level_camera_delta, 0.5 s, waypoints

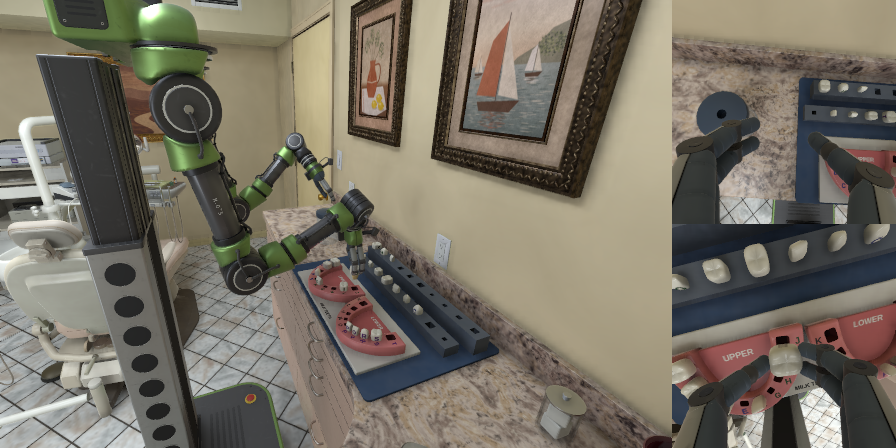R 67 509 892, 10 99 -5, 23 -7 -97, 28, tips 0 -22 145, 12 23 146, -12 23 146. L -22 367 1223, 46 87 19, 36 1 -93, 52, tips 0 35 145, 12 -34 147, -12 -34 147. Base. Camera 634, 0 37 93, 100 -1 0

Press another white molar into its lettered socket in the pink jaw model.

R500541500500500500485t500516494i500484495m500485495 L500500500500499500501t500501500i500500499m500500499 B500499500
